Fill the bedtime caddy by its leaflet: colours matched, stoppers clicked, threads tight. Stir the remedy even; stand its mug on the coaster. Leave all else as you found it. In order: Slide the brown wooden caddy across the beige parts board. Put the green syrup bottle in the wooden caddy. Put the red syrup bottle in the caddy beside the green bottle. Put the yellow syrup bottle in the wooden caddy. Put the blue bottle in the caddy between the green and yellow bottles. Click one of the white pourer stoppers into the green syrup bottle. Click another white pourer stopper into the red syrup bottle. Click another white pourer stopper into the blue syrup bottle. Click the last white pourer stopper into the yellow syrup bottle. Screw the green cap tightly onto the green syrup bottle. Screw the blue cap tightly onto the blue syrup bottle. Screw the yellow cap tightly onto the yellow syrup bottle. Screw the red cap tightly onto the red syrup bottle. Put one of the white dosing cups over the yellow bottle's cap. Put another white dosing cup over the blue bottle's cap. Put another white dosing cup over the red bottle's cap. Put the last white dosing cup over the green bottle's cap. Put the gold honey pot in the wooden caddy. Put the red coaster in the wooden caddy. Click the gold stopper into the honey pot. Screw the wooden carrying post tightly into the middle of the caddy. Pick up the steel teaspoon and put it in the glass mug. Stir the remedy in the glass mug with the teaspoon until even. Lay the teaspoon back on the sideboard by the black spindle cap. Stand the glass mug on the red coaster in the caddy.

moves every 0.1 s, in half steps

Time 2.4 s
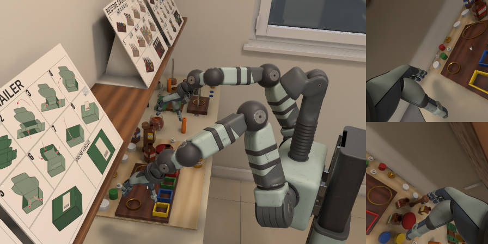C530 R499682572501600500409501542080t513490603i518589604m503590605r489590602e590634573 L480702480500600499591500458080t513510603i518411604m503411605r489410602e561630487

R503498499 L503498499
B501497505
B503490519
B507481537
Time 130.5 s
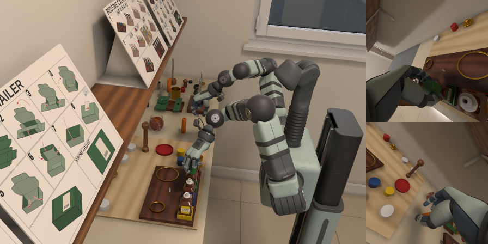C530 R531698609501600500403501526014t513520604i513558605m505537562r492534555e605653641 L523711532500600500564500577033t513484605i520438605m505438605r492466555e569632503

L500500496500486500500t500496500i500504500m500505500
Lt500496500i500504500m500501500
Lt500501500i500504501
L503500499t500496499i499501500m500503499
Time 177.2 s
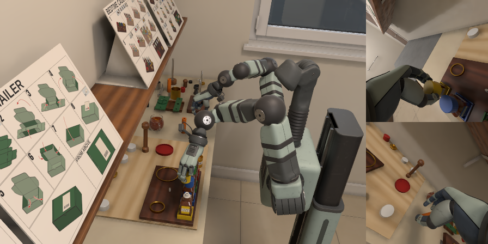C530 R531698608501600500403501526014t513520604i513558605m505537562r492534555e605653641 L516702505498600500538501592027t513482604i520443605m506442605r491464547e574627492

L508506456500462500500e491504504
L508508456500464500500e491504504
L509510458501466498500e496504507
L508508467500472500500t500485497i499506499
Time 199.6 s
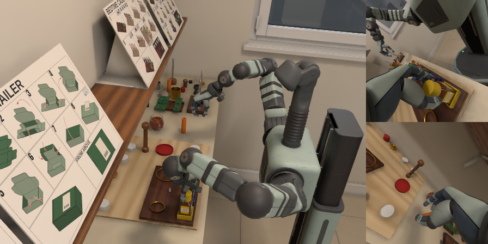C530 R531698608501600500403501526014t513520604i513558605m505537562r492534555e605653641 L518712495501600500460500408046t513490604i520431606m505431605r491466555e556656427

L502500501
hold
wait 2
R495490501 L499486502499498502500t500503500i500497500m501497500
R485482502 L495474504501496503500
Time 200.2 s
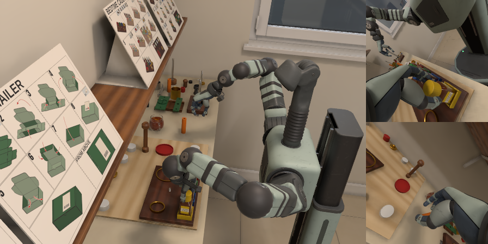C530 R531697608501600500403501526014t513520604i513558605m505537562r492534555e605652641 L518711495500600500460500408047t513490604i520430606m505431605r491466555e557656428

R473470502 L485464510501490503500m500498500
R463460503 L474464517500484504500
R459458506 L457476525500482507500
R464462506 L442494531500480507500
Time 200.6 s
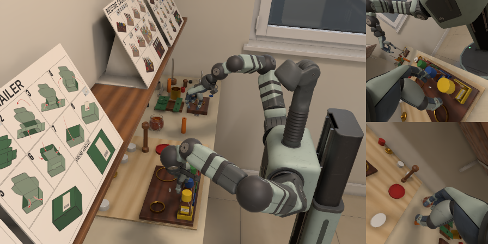C530 R523689609501600500403501526014t513520604i513558605m505537562r492534555e601647637 L511704499497600500470499405051t513493604i520428606m505429605r491466555e556653431

R475472503 L429510537500476507500e458506535
R486482501 L420522541499474509500e452512541
R495490501 L417526541501476510500
L416528543501476510500
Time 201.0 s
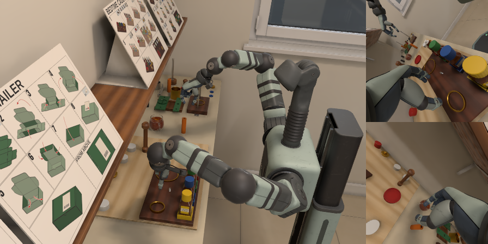C530 R519685610501600500403501526014t513520604i513558605m505537562r492534555e598645634 L494708507492600499487498401051t513493604i520428606m505429605r491466555e546655440

L415528545501474510500
L413530544501474510500
L413530544501474510500
L413532544499474509500
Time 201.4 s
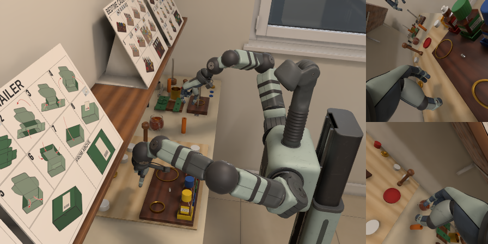C530 R519685610501600500403501526014t513520604i513558605m505537562r492534555e599645634 L475715518486599497507498400051t513493604i520428606m505429605r491466555e537659452

L415530545499476509500
L415530545501476510500
L416530543501476510500
L418528540501476510500
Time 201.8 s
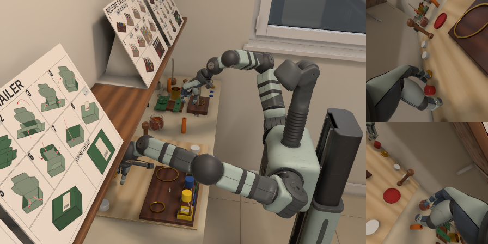C530 R519685610501600500403501526014t513520604i513558605m505537562r492534555e599645634 L456722528481598495525500403051t513493604i520428606m505429605r491466555e529666470

L429524532499478509500
L444520527500482507500
L464512518500488504500
L479506511500494504500
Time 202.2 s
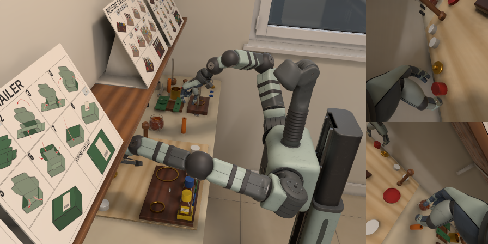C530 R519685610501600500403501526014t513520604i513558605m505537562r492534555e599645634 L443727534478597492538501407051t513493604i520428606m505429605r491466555e526677488

L491502504
L499500497
hold
hold
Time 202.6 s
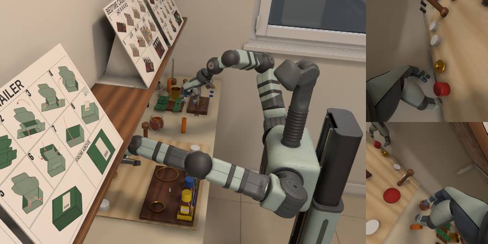C530 R519685610501600500403501526014t513520604i513558605m505537562r492534555e599645634 L442727535478597492538501408051t513493604i520428606m505429605r491466555e526677488

hold
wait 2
L505498496
hold
hold
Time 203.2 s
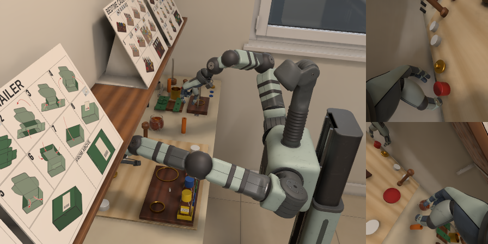C530 R519685610501600500403501526014t513520604i513558605m505537562r492534555e599645634 L442727535477597492538501408051t513493604i520428606m505429605r491466555e526677488

hold
L505508496
L505516496t500497500i500501500m500502500
L503526495t500494500i500504500m500505500
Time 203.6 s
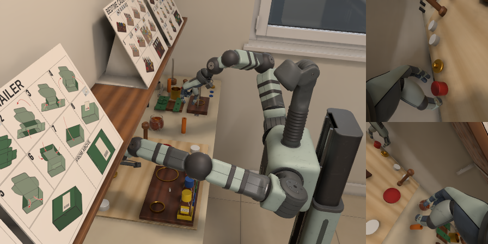C530 R519685610501600500403501526014t513520604i513558605m505537562r492534555e599645634 L442729534477597492538501408050t513491604i520429606m505430605r491466555e526677487

L503530495
L504524498t500495500i500504500m500505500
L504516498t500496500i500505500m500505500
Lt500496500i500505500m500505500
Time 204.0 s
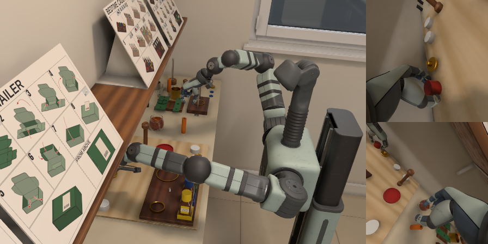C530 R519685610501600500403501526014t513520604i513558605m505537562r492534555e599645634 L442734534477597492538501408037t513485604i520435606m505436605r491466555e525679486

Lt500496500i500505500m500505500
Li500506500m500505500
Lt499497500i500506500m500505500
Lt499500500i500506500m500503500
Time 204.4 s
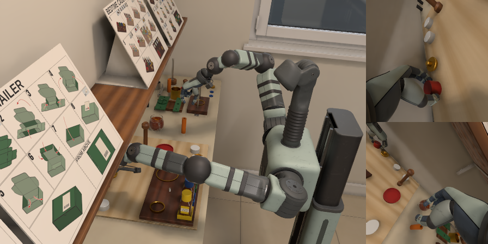C530 R519685610501600500403501526014t513520604i513558605m505537562r492534555e599645634 L442734534477597492538501408030t513483604i520441606m505441606r491466555e525679486

Li500502500m500501500
Lt501491499i500504499m500504499
Lt502483496i499506498m500507497r500500497
Lt502478494i499509497m500509496
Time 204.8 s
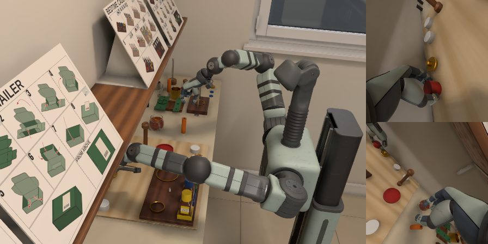C530 R519685610501600500403501526014t513520604i513558605m505537562r492534555e599645634 L442734534477597492538501408027t513482604i520442605m505442605r491466554e525679486

hold
L504498498501498498500i498511497m500510497r500500498
L512492500501496498500r500500498
L521486503500494500500r500500498
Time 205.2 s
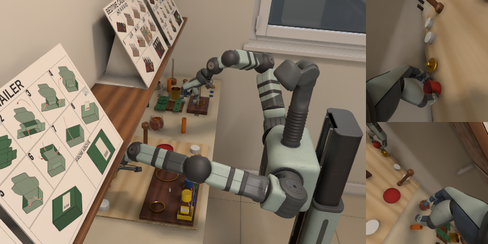C530 R519685610501600500403501526014t513520604i513558605m505537562r492534555e599645634 L444733535478597491541501409026t513481604i520442605m505442605r491466551e525677483

L530478504500488500500e504474474
L543472507500484500500r500499498e506470466
L559468510500478500500e513458459
L576464513500472500500e517450459
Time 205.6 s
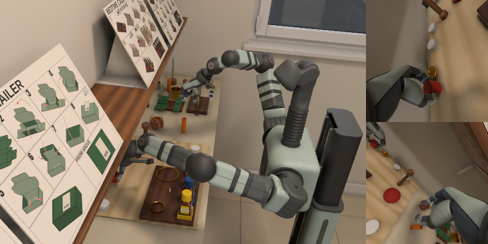C530 R519685610501600500403501526014t513520604i513558605m505537562r492534555e599645634 L453728536480597488553501415026t513481604i520442605m505442605r491465549e527670477

L587460515500466500500t502480495r500499498e520450470
L592458518500464500500
R501500498 L594460519501464498500
L595460520501464498500
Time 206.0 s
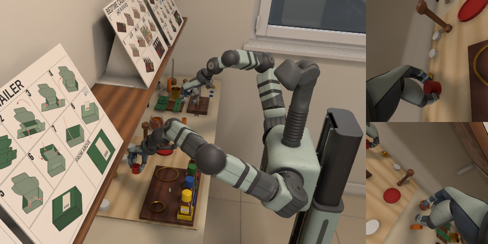C530 R519685610501600500403501526014t513520604i513558605m505537562r492534555e599645634 L473719540483597484573501432026t513481604i520442605m505442605r491464547e532659472

L594460519499464497500
L595460517499464497500
L592460518500464500500
L592460518500464500500e557442557
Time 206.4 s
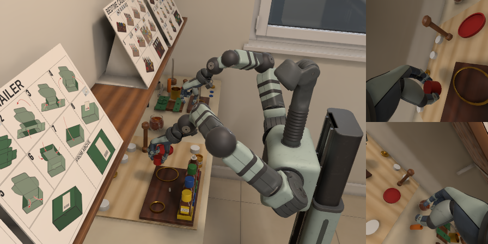C530 R519685610501600500403501526014t513520604i513558605m505537562r492534555e598645634 L493710544488597480589501454026t513481604i520442605m505442605r491464547e539649480

L594462519501464498500e578432565
L595464517501462498500e589434565
L593470516499462497500e594446565
L587480515499464497500e585464560
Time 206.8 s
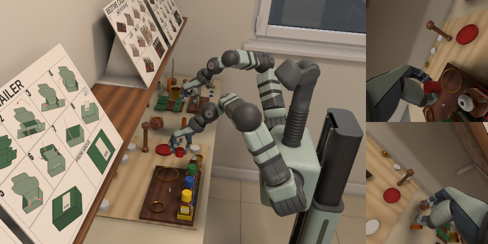C530 R519685610501600500403501526014t513520604i513558605m505537562r492534555e598645634 L514704548495597477598501480026t513481604i520442605m505442605r491464547e558635493

L576494513501470498500e571478552
L563504512500476500500e551490542
L543506507500482500500e528498531
L526504504501488498500
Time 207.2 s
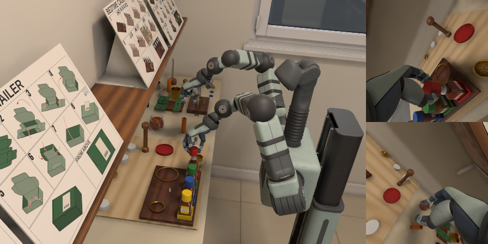C530 R519685610501600500403501526014t513520604i513558605m505537562r492534555e598645634 L525705550499597477600501497026t513481604i520442605m505442605r491464547e570632502

L512502500
L505500499
hold
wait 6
L499500497
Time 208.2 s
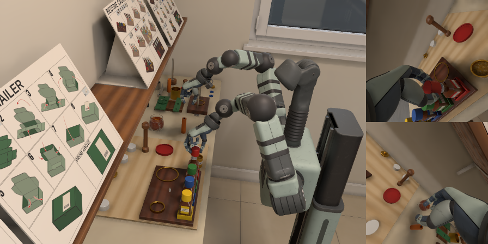C530 R519685610501600500403501526014t513520604i513558605m505537562r492534555e598645634 L526705550500597477600500498026t513481604i520442605m505442605r491464547e570632503

hold
hold
L501498498
hold
hold
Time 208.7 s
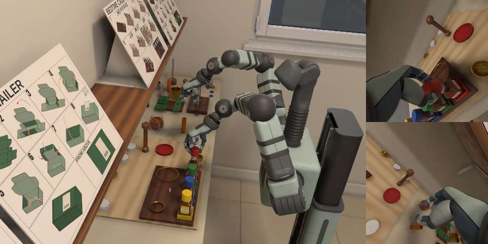C530 R519685610501600500403501526014t513520604i513558605m505537562r492534555e598645634 L526705550500597477600500498026t513481604i520442605m505442605r491464547e570632503

L501506498501500503500
L501514498502500504500
L501520498
L501522498
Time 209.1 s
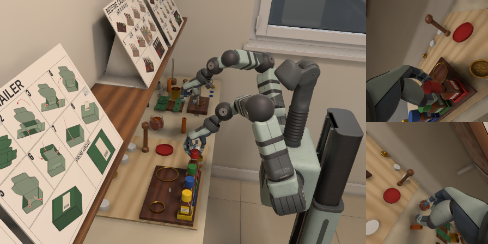C530 R519685610501600500403501526014t513520604i513558605m505537562r492534555e598645634 L526709550498598478600502498026t513481604i520442605m505442605r491464547e568633504

L501520498
L502514497
L502508497
hold
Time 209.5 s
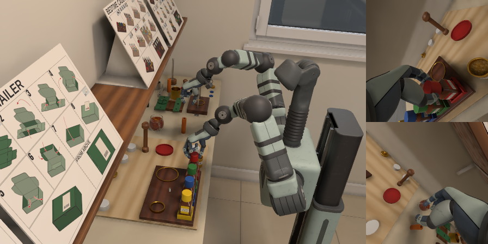C530 R519685610501600500403501526014t513520604i513558605m505537562r492534555e598645634 L526711550498598478600502498026t513481604i520442605m505442605r491464547e567634504

hold
L503500499500512500500
L503500499500526500500t503481495i499510498r500499500
L504498498500544500500
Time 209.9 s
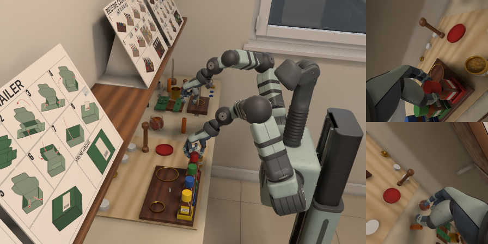C530 R519685610501600500403501526014t513520604i513558605m505537562r492534555e598645634 L526711550495597478599501484026t513481604i520442606m505443605r491464547e567633502

L505498496502558501500
L505500496502562501500t501482495m500509497
L505500496500564500500
L504500498500564500500i499509497e461510421
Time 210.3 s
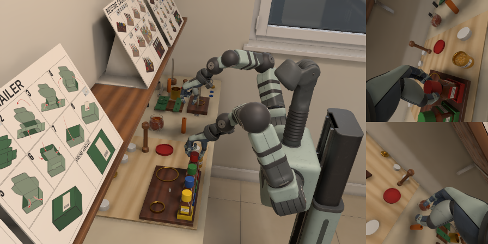C530 R519685610501600500403501526014t513520604i513558605m505537562r492534555e598645634 L526711550485597483581502441026t514482604i520442606m505443605r491463547e562631486

L502500497500564500500
L503500495500564500500
L503498495500564500500
L503498495500564500500
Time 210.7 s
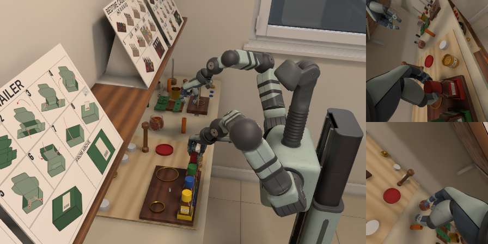C530 R519685610501600500403501526014t513520604i513558605m505537562r492534555e598645634 L526711550479597491544501410026t514482604i520442605m505443605r491463547e554635470

L502500497500566500500
L502498497500566500500
L501498494502564501500e467542457
L500500496502564501500
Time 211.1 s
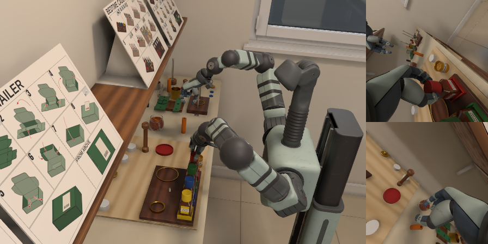C530 R519685610501600500403501526014t513520604i513558605m505537562r492534555e598645634 L526711550477597502497502400026t514481604i520442605m505443605r491463547e547643458

L500500496500566500500
L500498496500566500500
L500498496500564500500
L500500496500564500500
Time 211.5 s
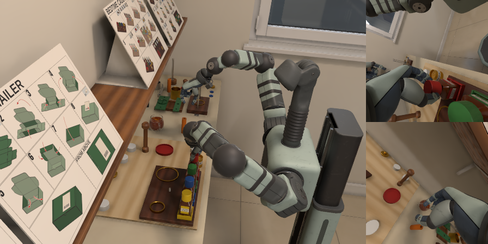C530 R519685610501600500403501526014t513520604i513558605m505537562r492534555e598645634 L526711549482598513445501417026t514481604i520442605m505443605r491463547e542649458

L499500497500564500500
L499500497499564502500
L501500498499558502500t500487497i499507499m500507498
L501500498500544500500t500495499i500502499m500502499
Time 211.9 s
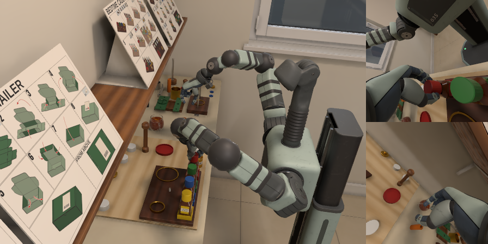C530 R519685610501600500403501526014t513520604i513558605m505537562r492534555e598645634 L526711550488598519417501444027t514482604i520442605m505442606r491463547e540649464

L502500497500528500500t500501500i500499500m500499500
L502498497500514500500
Lt500501500
Li500499500m500499500
L502500497500498500500t500503500i500497500m500497500
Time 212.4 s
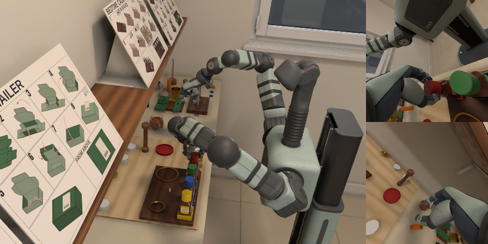C530 R519685610501600500403501526014t513520604i513558605m505537562r492534555e599645634 L526711550490598520412501452031t514484605i520440605m505441606r491463547e540649467

L501500498500488500500t499506500i500493500m500491500r500501502
L503498499500472500500t499508500i500492500m500489499r500502505
L504496500499454502500t499505500m500493499r500502505e502506466
L504496500497438501500m500498500r500501505
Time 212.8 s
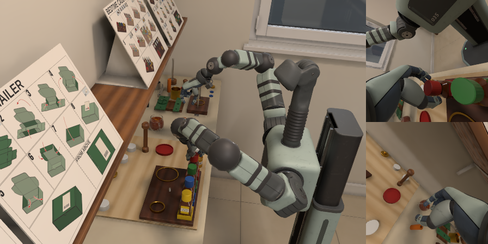C530 R519685610501600500403501526014t513520604i513558605m505537562r492534555e598645634 L526711550486598517424500435046t513490605i520432605m505430605r491465551e540649463

L502498501498428499500r500501504
L502496501499422497500
L503498502499422495500
L502498501500422493500
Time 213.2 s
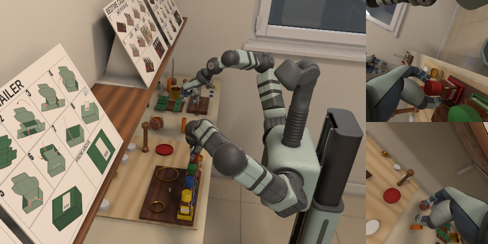C530 R519685610501600500403501526014t513520604i513558605m505537562r492534555e598645634 L526710550482598506471500404047t513491605i520431605m505431606r491466555e543647457

L501498503500424493500
L501498503500424493500t500499500
L500500500501424494500e520472533
L501500498503422495500
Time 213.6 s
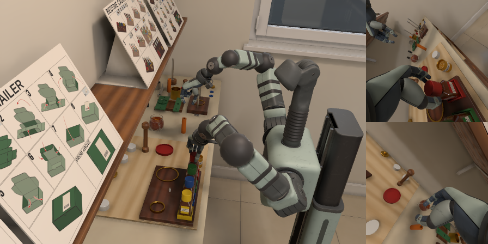C530 R519685610501600500403501526014t513520604i513558605m505537562r492534555e598645634 L525711550486599497527500404047t513491605i520431605m505431606r491466555e548641461

L501498498503422495500
L500498500503422495500
L500498500505422496500e528476570
L500498500506422494500
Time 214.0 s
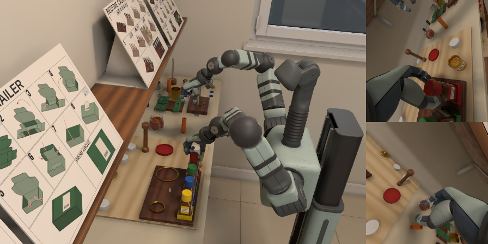C530 R519685610501600500403501526014t513520604i513558605m505537562r492534555e598645634 L525710550493600493576501435047t513490605i520431605m505431606r491466555e555634475

L499500497505422496500
L500500496505424499500
L502500497507422500500
L501498498507422500500
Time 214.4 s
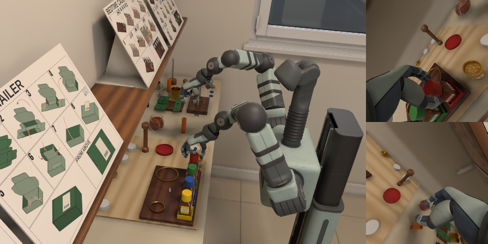C530 R519685610501600500403501526014t513520604i513558605m505537562r492534555e598645634 L525711550499600496599501488047t513490605i520431605m505431606r491466555e561632491

L501500498507428500500
L502500497506436501500t500498500i499502500m500502500e531506561
L502498497504452500500t500495500i499505500m500505500
L502498497502470501500m500505500
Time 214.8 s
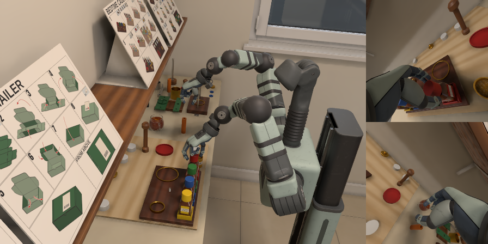C530 R519685610501600500403501526014t513520604i513558605m505537562r492534555e598645634 L526711550500600500594500535043t513489605i520433605m505433606r491466555e567633503

L502500497500486500500t500495500i500505500m500505500
Lt500496500i500505500m500506500
Lt499496500i500505500m500506500
Lt499496500i500505500m500506500
